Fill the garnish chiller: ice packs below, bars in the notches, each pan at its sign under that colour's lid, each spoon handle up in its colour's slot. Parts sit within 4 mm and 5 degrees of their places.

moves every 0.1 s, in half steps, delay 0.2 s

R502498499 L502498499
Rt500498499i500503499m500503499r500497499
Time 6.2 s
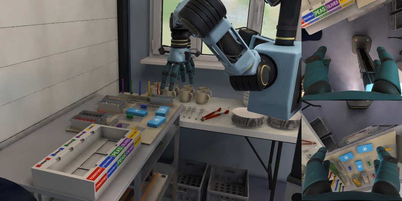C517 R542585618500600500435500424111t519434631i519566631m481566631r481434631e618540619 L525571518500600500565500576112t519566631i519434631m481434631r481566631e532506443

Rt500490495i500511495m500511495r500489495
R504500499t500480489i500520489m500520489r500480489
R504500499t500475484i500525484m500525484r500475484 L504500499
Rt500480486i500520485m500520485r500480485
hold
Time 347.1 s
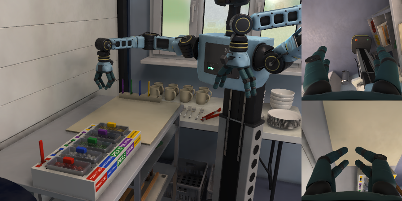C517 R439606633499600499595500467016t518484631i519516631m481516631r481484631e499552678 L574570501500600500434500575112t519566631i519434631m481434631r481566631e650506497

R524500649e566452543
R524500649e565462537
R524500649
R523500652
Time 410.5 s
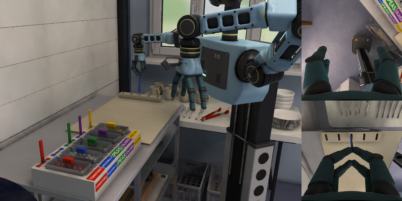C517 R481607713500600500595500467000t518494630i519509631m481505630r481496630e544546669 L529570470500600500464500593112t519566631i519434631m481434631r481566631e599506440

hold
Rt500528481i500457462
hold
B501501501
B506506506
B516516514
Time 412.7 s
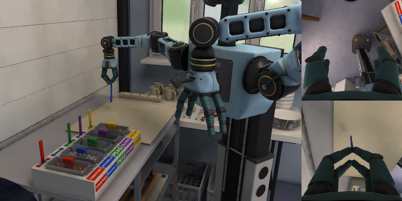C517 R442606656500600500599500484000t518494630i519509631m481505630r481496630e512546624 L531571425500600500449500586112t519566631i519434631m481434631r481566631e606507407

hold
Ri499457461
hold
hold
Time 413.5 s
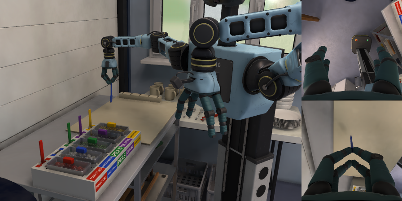C517 R442606656500600500599500484000t518494630i519509631m481505630r481496630e512546624 L531571425500600500449500586112t519566631i519434631m481434631r481566631e605506407

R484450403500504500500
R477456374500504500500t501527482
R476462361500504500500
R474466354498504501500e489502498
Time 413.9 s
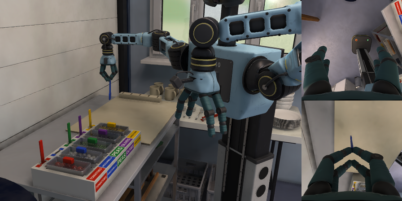C517 R441599649500600500599500483000t518494630i519509631m481505630r481496630e514544624 L531570425500600500449500586112t519566631i519434631m481434631r481566631e605506407

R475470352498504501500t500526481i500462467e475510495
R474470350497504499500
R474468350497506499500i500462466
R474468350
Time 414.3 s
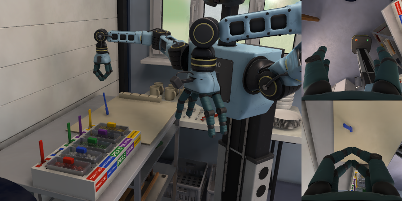C517 R436594627500600501598500481000t519496629i519505629m481505630r481496630e513543624 L531570425500600500449500586112t519566631i519434631m481434631r481566631e605506407

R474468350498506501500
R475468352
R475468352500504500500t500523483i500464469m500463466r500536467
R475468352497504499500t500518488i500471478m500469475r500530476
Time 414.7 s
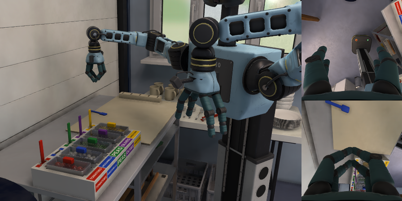C517 R431589603500600500598500478000t519496628i519505629m481505630r481496630e505545621 L531570425500600500449500586112t519566631i519434631m481434631r481566631e605506407

R475470352497504499500t500512492i500479485m500477483r500522483
R475470352498504501500t500506496i500487492m500486490r500514490
R475468352500504500500t499500500i500497498m500495497r500504497
R475468352500506500500t500496502i500503501m500502500r500498500
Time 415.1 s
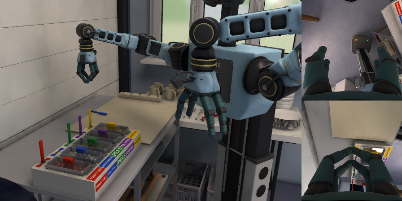C517 R427584580500600500597500476000t519496628i519506629m481505630r481495630e492550614 L531570425500600500449500586112t519566631i519434631m481434631r481566631e605506407

R475468352t500494503i500504503m500504502r500496502e414508398
R475468352498504501500t500496502i500504502r500496502e426490398
R475468352498504501500t500499501i500502501e437470393 Le497498499
R475468352498504501500i500498501m500500501r500500501e448454391
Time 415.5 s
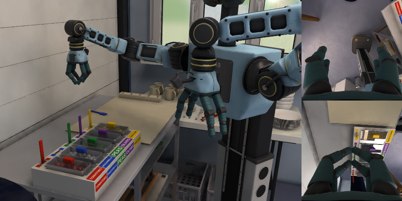C517 R422579557501600500596500474000t519492630i519508630m481507630r481492630e477554600 L531570425500600500449500586112t519566631i519434631m481434631r481566631e606506407

R476470353499504503500t500502500i500498500m500498500e453444385
R474478354499506503500t500498500i500497500m500502500r500498500e466444382
R474490354t500503498i500493496m500493496r500507496e473452374
R475516359499506503500t500516491i500475484m500475484r500525484
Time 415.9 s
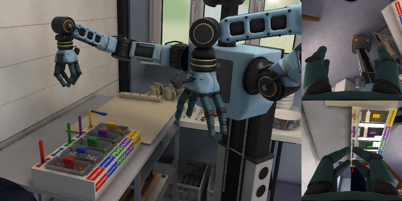C517 R418575533501600500596499472001t519491631i519509631m481508631r481490631e468548583 L531571425500600500449500586112t519566631i519434631m481434631r481566631e606507407

R476544368t500527482i500463469m500462469r500539469
R480578389499504503500t500526482i500465469m500464469r500537469
R485602414t500519488i500472478m500471478r500529478
R492610443t500513493i500480486m500479486r500521486
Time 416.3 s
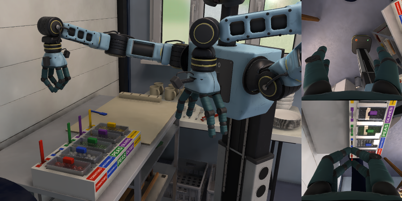C517 R413576510501600501595500469000t519494629i519504628m481504629r481494629e464542563 L531571425500600500449500586112t519566631i519434631m481434631r481566631e606506407

R495604467t500506496i500488492m500488492r500512492
R497588485t500499500i500498498m500497498r500503498
R499570496t500496501i500504501m500503500r500497500
R502546499t500496501m500503501r500497501
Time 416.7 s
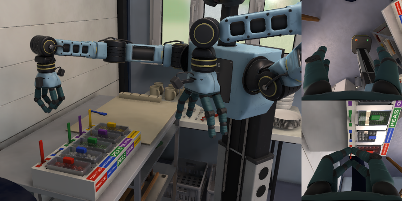C517 R411591498500600501595500468000t519494628i519504628m481505629r481494629e464548553 L531571425500600500449500586112t519566631i519434631m481434631r481566631e606506407

hold
Rt500511495i500484491m500484491r500517491
Rt500523486i500468476m500468476r500532476
Rt500528481i500463467m500463466r500538466
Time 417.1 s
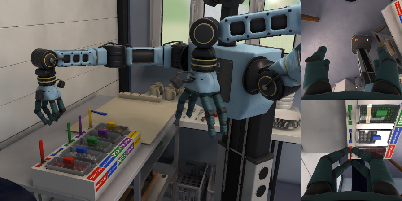C517 R411601497500600500595500468001t519489629i519507629m481507629r481491629e464552553 L531571425500600500449500586112t519566631i519434631m481434631r481566631e606506407

Rt500521486i500471476m500470475r500530475
Rt500514492i500479485m500477484r500523484
Rt500508496i500487492m500485491r500514491
Rt500502499i500496497m500494496r500505496
Rt500495502i500505502m500504501r500496501
Rt500495502i500506502m500505502r500495502
hold
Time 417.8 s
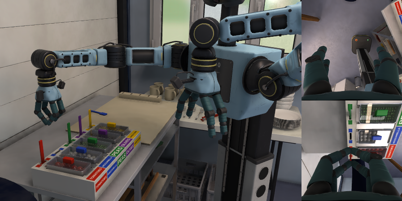C517 R411601497500600500595500468000t519493628i519504627m481505627r481494627e464552553 L531571425500600500449500586112t519566631i519434631m481434631r481566631e606506407

Rt500504498i500495497m500494497r500506497
Rt500518491i500475484m500475484r500526484
R502498503t500528482i500462469m500463468r500538469
Rt500523485i500468473m500467472r500533472
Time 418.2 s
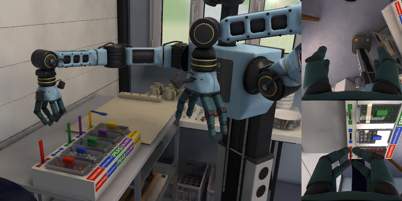C517 R411601497500600500595500468003t519489629i519508628m481508629r481490629e464552553 L532571425500600500449500586112t519566631i519434631m481434631r481566631e606506407

Rt500517490i500476482m500474481r500526481
R502500503t500511494i500484489m500482488r500518488
Rt500505498i500492496m500490495r500509495
Rt500498501i500501501m500499500r500501500
Rt500494502i500507503m500506502r500495502
Rt500495502r500495502
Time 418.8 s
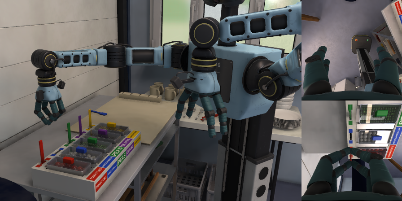C517 R411601498500600500595500468000t519492628i519503626m481505627r481494627e464552553 L532571425500600500449500586112t519566631i519434631m481434631r481566631e606506407

hold
Rt500508497i500490495m500490495r500510495
Rt500521488i500472481m500471481r500529481
Rt500530480i500461466m500461466r500539466
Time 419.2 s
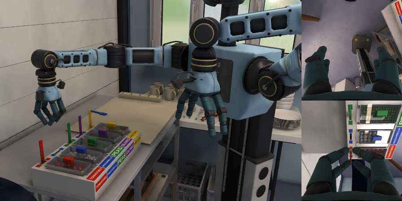C517 R411601498500600500595500468005t519487630i519509629m481510629r481489629e464552553 L532571425500600500449500586112t519566631i519434631m481434631r481566631e606506407

Rt500522485i500470474m500468473r500532473
Rt500516491i500477483m500475482r500525482
Rt499510495i500485490m500483489r500517489
Rt499504498i500493496m500492495r500508495
Rt500497501i500503501m500501500r500499500
Rt500494503i500507504m500506503r500494503
Ri500507503
Rt500503499i500496498m500497498r500504498
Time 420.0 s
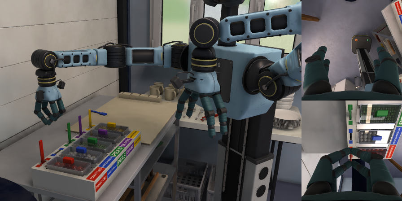C517 R411601498500600500595500468000t518492628i519504626m481505627r481493627e464552553 L532571425500600500449500586112t519566631i519434631m481434631r481566631e606506407

Rt500518490i500476484m500477484r500524484
Rt500529481i500463469m500463468r500538468
Ri500467471
Rt500518488i500474480m500473479r500527479
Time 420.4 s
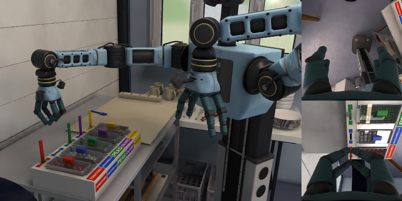C517 R411601498500600500595500468000t519492628i519504626m481505626r481494627e464552553 L532571425500600500449500586112t519566631i519434631m481434631r481566631e606506407

Rt500513493i500482488m500481487r500519487
Rt500507497i500490494m500489493r500511493
Rt500501500i500499499m500498499r500502499
Rt500494503i500508504m500507504r500494504
Rr500494503
Rm500505503
Rt500507497i500491495m500489495r500510495
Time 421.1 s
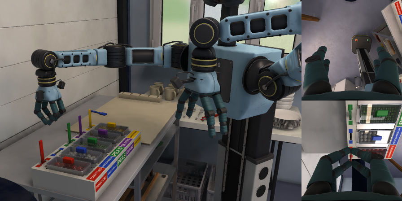C517 R411601498500600500595500468000t519490629i519506627m481507627r481492628e464552553 L532571425500600500449500586112t519566631i519434631m481434631r481566631e606506407

Rt500521488i500472481m500471480r500529481
Rt500530479i500461466m500460465r500540466
Rt500524483i500468472m500466470r500534471
Rt500517489i500475481m500473479r500527479
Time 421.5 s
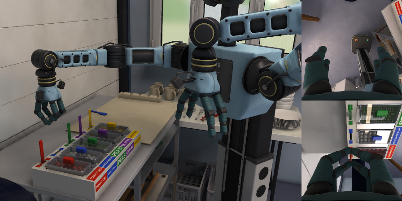C517 R411601498500600500595500468000t519493627i519503625m481504626r481494626e464552553 L532571425500600500449500586112t519566631i519434631m481434631r481566631e606506407

Rt500512493i500483488m500481486r500519486
Rt500506497i500491494m500489493r500511493
Rt500499501i500499500m500498499r500502499
Rt500494503i500508504m500506503r500494503
Rt500494503i500508504m500506503r500494503
Rt500497501i500505502m500503501r500497501
Rt500513493i500483489m500482489r500518489
Rt500526483i500466473m500466473r500535473
Rt500528481i500463468m500463468r500537468
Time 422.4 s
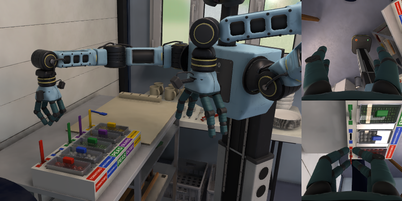C517 R411601498500600500595500468006t519487630i519509628m481510629r481489629e464552553 L532571425500600500449500586112t519566631i519434631m481434631r481566631e606506407

Rt500521487i500472478m500470476r500530476
Rt500515492i500479486m500477484r500523484
Rt500509496i500487493m500484491r500515491
Rt500503499i500495498m500493497r500507497
Rt500496502i500504502m500502501r500497501
Rt500494503i500508504m500506503r500494503
hold
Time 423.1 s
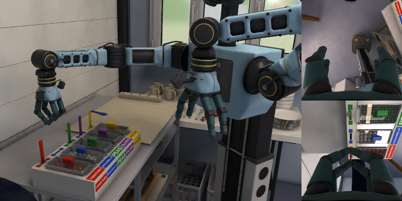C517 R411601498500600500595500468000t519492628i519503625m481505627r481494626e464552553 L532571425500600500449500586112t519566631i519434631m481434631r481566631e606506407

Rt500506498i500493497m500493496r500507496
Rt500520488i500473482m500474481r500526482
Rt500530480i500462467m500462466r500538467
Rt500524483i500468472m500467471r500533472
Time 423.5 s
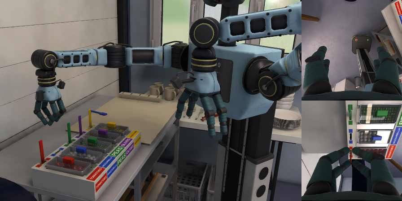C517 R411601498500600500595500468000t519491629i519506627m481507627r481493627e464552553 L532571425500600500449500586112t519566631i519434631m481434631r481566631e606506407

Rt500517489i500475480m500474480r500526480
Rt500512493i500483488m500482487r500518488
Rt500506497i500491494m500490494r500510494
Rt500499501i500500499m500498500r500501500
Rt500494503i500508504m500506504r500493504
Rt500494503i500508504
Rt500497501i500504502m500503501r500497501
Rt500513493i500483489m500481488r500519489
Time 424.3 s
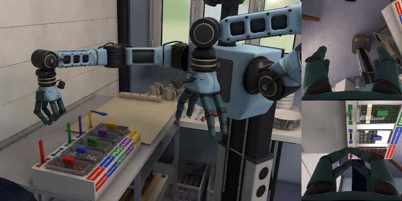C517 R411601498500600500595500468000t519490629i519506627m481507628r481491627e464552553 L532571425500600500449500586112t519566631i519434631m481434631r481566631e606506407

Rt500526483i500466473m500465472r500535473
Rt500528481i500463469m500463468r500537469
Rt500520487i500472478m500470476r500531476
Rt500515492i500479486m500477484r500524484
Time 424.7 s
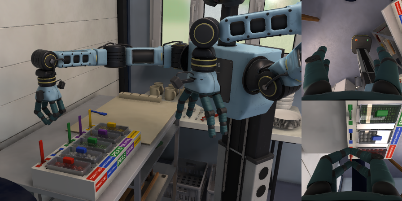C517 R411601498500600500595500468000t519493627i519502624m481504626r481495626e464552553 L532571425500600500449500586112t519566631i519434631m481434631r481566631e606506407

Rt500509496i500487493m500485491r500516491
Rt500503499i500496498m500493496r500507496
Rt500496502i500505502m500502501r500498501
Rt500494503i500508504m500506503r500494503
hold
Rt500507497i500491496m500491495r500509495
Rt500521488i500472481m500473480r500528480
Rt500529480i500462467m500463467r500538467
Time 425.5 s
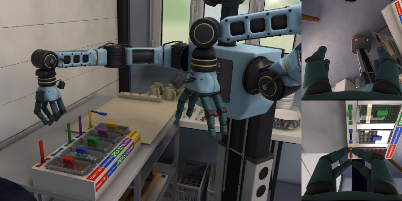C517 R411601498500600500595500468004t519488630i519509628m481509628r481490628e464552553 L532571425500600500449500586112t519566631i519434631m481434631r481566631e606506407

Rt500524483i500468471m500467470r500533470
Rt500519488i500474479m500473478r500528478
Rt500513492i500481487m500480486r500520486
Rt500507496i500489493m500488492r500513492
Rt500501500i500498499m500496498r500504498
Rt500495503i500507504m500505503r500495503
Rt500494503i500509504m500506503r500494503
Rm500505503r500495503
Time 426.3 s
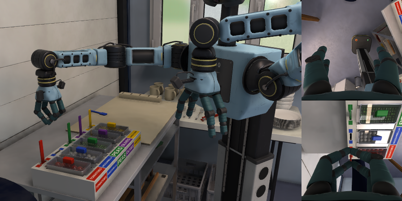C517 R411601498500600500595500468000t519492627i519503625m481505626r481494626e464552553 L532571425500600500449500586112t519566631i519434631m481434631r481566631e606506407

Rt500509496i500489494m500487494r500513494
Rt500523487i500470479m500469479r500531479
Rt500530480i500462467m500462467r500539467
Rt500522485i500470475m500468473r500532473
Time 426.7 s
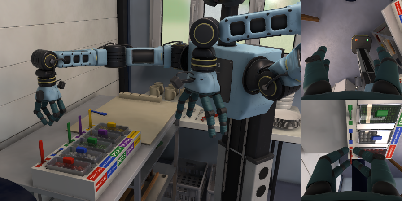C517 R411601498500600500595500468004t519488630i519509628m481508628r481491628e464552553 L532571425500600500449500586112t519566631i519434631m481434631r481566631e606506407

Rt499516490i500478484m500475481r500525481
Rt499510494i500486491m500483488r500517488
Rt500504498i500494497m500491495r500509495
Rt500498501i500503502m500501500r500499500
Rt500494503i500509504m500506503r500494503
hold
Rt500503499i500498499m500497498r500503498
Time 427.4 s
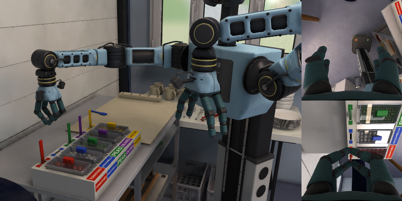C517 R411601498500600500595500468000t519491628i519504625m481506627r481493627e464552553 L532571425500600500449500586112t519566631i519434631m481434631r481566631e606506407

Rt500518490i500477485m500477484r500524484
Rt500529481i500463470m500463469r500537469
Ri500467471m500466470r500534470
Rt500519488i500474480m500473478r500527478
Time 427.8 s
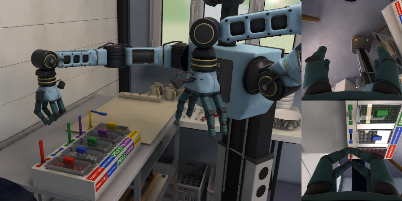C517 R411601498500600500595500468000t519493627i519503625m481505626r481494626e464552553 L532571425500600500449500586112t519566631i519434631m481434631r481566631e606506407

Rt500513493i500482488m500480486r500520486
Rt500507497i500490494m500488493r500512493
Rt500501500i500498499m500497498r500503498
Rt500494503i500508504m500506503r500495503
Rt500494503i500508504m500506504r500494504
Ri500507503m500505503r500495503
Rt500510494i500487492m500485492r500515492
Rt500524485i500469477m500468476r500533476
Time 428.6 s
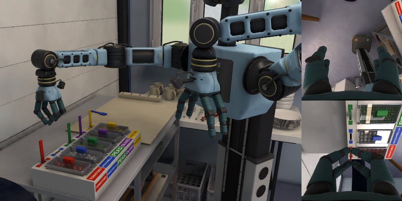C517 R411601498500600500595500468002t519488630i519507627m481508628r481491628e464552553 L532571425500600500449500586112t519566631i519434631m481434631r481566631e606506407

Rt500529480i500462468m500462467r500539467
Rt500522486i500471476m500469473r500532473
Rt500516491i500478485m500475482r500525482
Rt500510495i500486491m500483489r500517489
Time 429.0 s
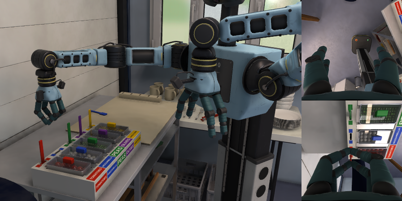C517 R411601498500600500595500468000t519493627i519502624m481504626r481495626e464552553 L532571425500600500449500586112t519566631i519434631m481434631r481566631e606506407

Rt500504498i500494497m500491495r500509495
Rt500499501i500502501m500499500r500501500
Rt500496502i500507504m500504502r500496502
Rt500480508i500521508m500519507r500484506
Rt500464509i500545511m500544510r500458509
Rt500451504i500554505m500551506r500442503
Rt500460498i500550499m500548499r500453500
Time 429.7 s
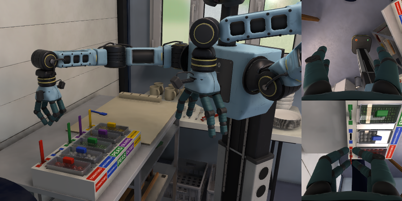C517 R411601498500600500595500468015t519481633i519513630m481513630r481486630e464552553 L532571425500600500449500586112t519566631i519434631m481434631r481566631e606506407

Rt500472493i500532494m500532493r500469494
Rt500488495i500515495m500517494
hold
Ri500500499r500499499
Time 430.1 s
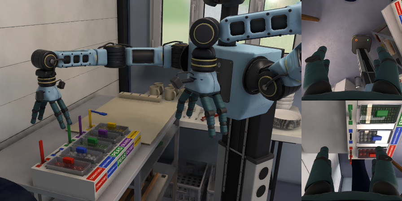C517 R411601498500600500595500468111t519434633i519567632m481565633r481434633e464552553 L532571425500600500449500586112t519566631i519434631m481434631r481566631e606506407

R506488513500498500500t500512500i500487500m500487500r500513500
R507474529500494500500t500513500i500487500r500514500
R514468562500484500500m500488500
R520472599500474500500t500508499i500491499m500492499r500507498
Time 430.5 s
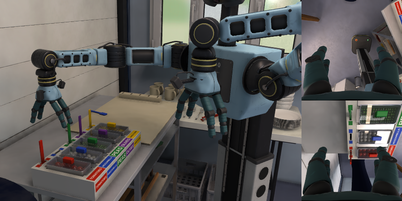C517 R411600498500600500595500468109t519438632i519563632m481564632r481437633e463552554 L531571425500600500449500586112t519566631i519434631m481434631r481566631e606506407

R525486629499466498500t500510499i500490499m500491499r500508499
R529500646499462498500t500510499i500489499m500490499r500510499
R530510652499460498500t500511492i500488493m500489495r500511495
R531518654501460497500t500514486i500487487m500488489r500512490
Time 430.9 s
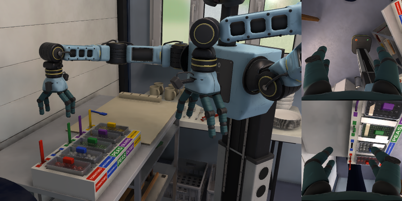C517 R413597513499600500598501482083t519451631i519550631m481551631r481448631e464551568 L532571425500600500449500586112t519566631i519434631m481434631r481566631e606506407

R533522653502460499500t500516483i500483483m500483483r500516484
R532526651502458499500t500513486i500486485m500485484r500515484
R532528651502458499500t500507493i500490489m500488488r500512487
R532528651502460499500t500503496i500496495m500496494r500505494
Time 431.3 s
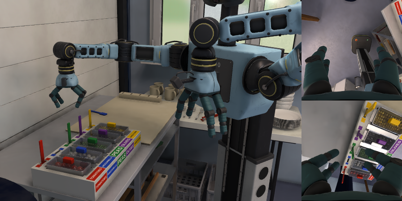C517 R418599537500600499600500503049t519468616i519533619m481535620r481464621e471553589 L531570425500600500449500586112t519566631i519434631m481434631r481566631e606506407

R532528651502460499500t500502498i500498497m500497497r500503497
R531528650502460499500t500501500i500499500m500499500r500501500
R531530650502460499500t500503499i500495498m500495498r500505498
R532530648502460499500t500501499i500498499m500498499r500502499
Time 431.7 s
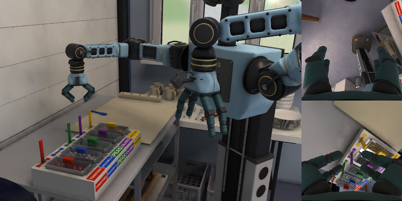C517 R422604561500600500597500526036t519474611i519527611m481527611r481473612e482553606 L531570425500600500449500586112t519566631i519434631m481434631r481566631e606506407

R532532648500460500500t500503498i500496498m500496498r500504498
R531534647500460500500t500499500i500502500m500501499r500499499e570492545
R531536647500460500500m500502500e563496538
R531540647502460499500
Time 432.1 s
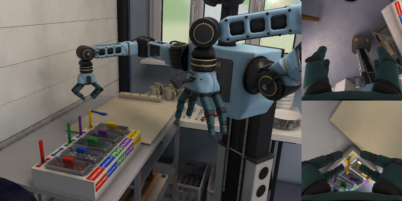C517 R427610584500600499589500546031t519476609i519523610m481524610r481476610e495551616 L531570425500600500449500586112t519566631i519434631m481434631r481566631e606506407

R530544645502460499500r500499500
R531550642503462501500
R529556639501462502500
R529562636501462502500
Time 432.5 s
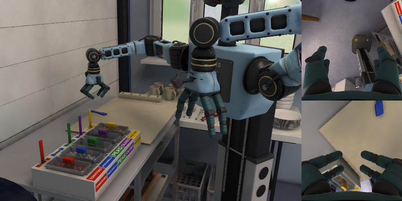C517 R431616608501600499577500564035t519474610i519526610m481526610r481474610e504550621 L531570425500600500449500586112t519566631i519434631m481434631r481566631e605506407

R528572630501464502500
R527582621501468502500
R522588600501472502500
R517590577503478501500
